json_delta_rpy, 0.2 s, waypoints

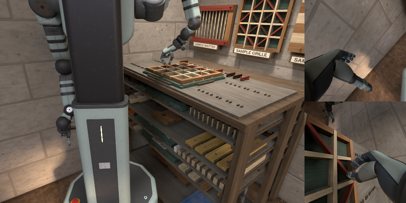R 330 -339 903, 19 -2 -98, 29 96 3, 16, tips 12 25 105, 20 54 105, 5 53 105, -8 34 55. L 155 257 490, 7 3 -100, -90 -42 -8, 81, tips 13 10 103, 18 -89 104, 3 -89 105, -11 -90 102. Base. Camera -823 -126 1150, 91 -10 -40, -10 -99 3

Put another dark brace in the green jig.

{"right": {"position": {"x": 25.2, "y": -16.7, "z": 18.3}, "rotation": {"roll": -0.4, "pitch": -0.1, "yaw": -4.5}, "thumb": {"thumb_x": -0.1, "thumb_y": 0.2, "thumb_z": 0.1}, "index": {"index_x": 0.1, "index_y": -0.2, "index_z": -0.7}, "middle": {"middle_x": -0.2, "middle_y": -0.1, "middle_z": -0.5}, "ring": {"ring_x": 0.1, "ring_y": 0.2, "ring_z": 0.3}}, "left": {"position": {"x": 0.2, "y": 0.0, "z": -0.1}}, "base": {"forward": -0.5, "left": -0.2, "turn_left": 0.0}}
